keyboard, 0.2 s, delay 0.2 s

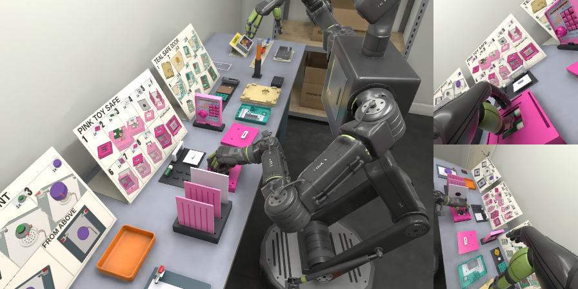R 177 497 1235, -1 100 -1, -94 -1 -33, 96, tips 15 -12 123, 21 106 124, 4 106 125, -13 107 122, -28 104 102. L -2 844 883, -41 91 9, 88 42 -22, 19, tips 15 -30 124, 24 -64 126, 7 -64 125, -10 -40 65, -21 -39 59. Base. Camera 880, 0 64 77, 100 1 0

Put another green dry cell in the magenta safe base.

L> a8 r4 w3
